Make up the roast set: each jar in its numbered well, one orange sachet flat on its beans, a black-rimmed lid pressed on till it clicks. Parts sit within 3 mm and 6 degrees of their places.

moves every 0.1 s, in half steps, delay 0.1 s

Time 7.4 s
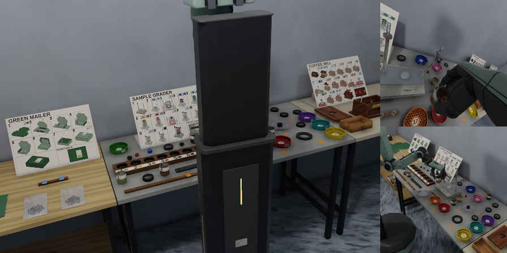C524 R571659688502600506528494596040t520524649i531583650m508584650r486551568e524646593

R407446501502494502500
R407450501500494500500
R405452501500494500500
R403452501502496502500
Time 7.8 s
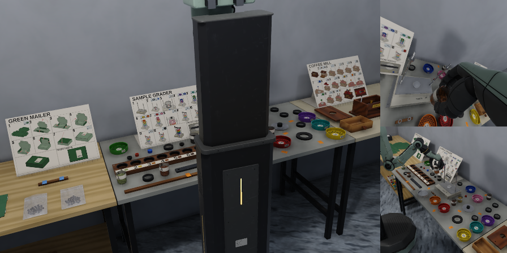C524 R551647688503600507524493597040t520524649i531583650m508584650r486551568e520647593

R403454499502496502500
R401460497
R399464496500496502500
R396472494500494502500
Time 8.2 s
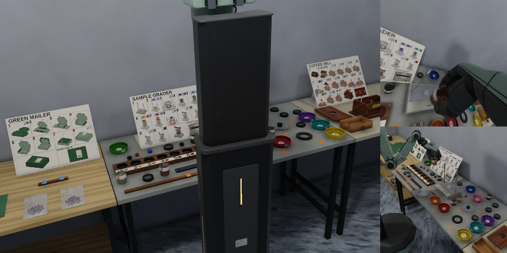C524 R529638688503600508522491597040t520524649i531583650m508584650r486551568e517646595

R394480491500494502500
R395494485500494502500
R398510480500494502500
R402528476498492502500
